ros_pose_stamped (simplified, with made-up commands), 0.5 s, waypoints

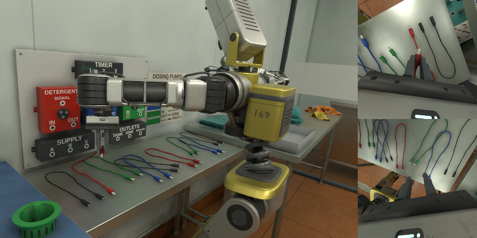R 298 -308 279, 13 34 -93, 42 -87 -26, 30. L 414 290 123, -24 21 -95, 69 72 -1, 14. Base. Camera -264 831 460, 54 -81 -24, -82 -57 8
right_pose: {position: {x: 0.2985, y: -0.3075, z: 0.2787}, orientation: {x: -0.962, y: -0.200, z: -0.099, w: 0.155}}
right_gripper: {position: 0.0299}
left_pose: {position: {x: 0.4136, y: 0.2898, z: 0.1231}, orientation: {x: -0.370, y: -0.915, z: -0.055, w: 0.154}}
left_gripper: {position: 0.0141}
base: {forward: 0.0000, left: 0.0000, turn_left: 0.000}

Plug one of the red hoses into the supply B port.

right_pose: {position: {x: 0.2985, y: -0.3075, z: 0.2789}, orientation: {x: -0.962, y: -0.200, z: -0.099, w: 0.155}}
left_pose: {position: {x: 0.4669, y: 0.2987, z: 0.1111}, orientation: {x: -0.742, y: -0.670, z: -0.019, w: 0.013}}
left_gripper: {position: 0.0002}
base: {forward: -0.0001, left: -0.0001, turn_left: 0.000}
